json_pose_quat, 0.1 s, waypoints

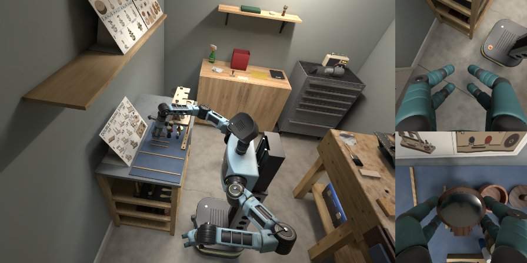R 594 -269 102, 22 -1 -97, -3 -100 0, 70, tips 19 -43 131, 19 44 131, -19 42 131, -19 -42 131. L 263 420 103, 24 -26 -93, -87 -48 -9, 21, tips 19 18 131, 19 -19 131, -19 -19 131, -19 18 131. Base. Camera 305 821 1155, 0 -74 -67, -99 -10 11
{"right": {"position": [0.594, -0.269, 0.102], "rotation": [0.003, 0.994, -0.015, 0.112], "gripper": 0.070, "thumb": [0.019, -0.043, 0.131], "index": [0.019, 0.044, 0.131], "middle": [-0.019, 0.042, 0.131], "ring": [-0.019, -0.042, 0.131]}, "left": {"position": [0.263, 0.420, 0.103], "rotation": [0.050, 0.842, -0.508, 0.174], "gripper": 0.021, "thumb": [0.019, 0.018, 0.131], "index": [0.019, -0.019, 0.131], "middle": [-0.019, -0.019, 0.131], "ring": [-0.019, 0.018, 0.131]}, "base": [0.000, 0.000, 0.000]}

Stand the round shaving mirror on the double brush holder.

{"right": {"position": [0.606, -0.346, 0.193], "rotation": [0.004, 0.941, -0.014, 0.337], "gripper": 0.055, "thumb": [0.019, -0.029, 0.130], "index": [0.019, 0.020, 0.129], "middle": [-0.019, 0.017, 0.127], "ring": [-0.019, -0.018, 0.128]}, "left": {"thumb": [0.019, 0.019, 0.132]}, "base": [0.000, 0.001, 0.000]}
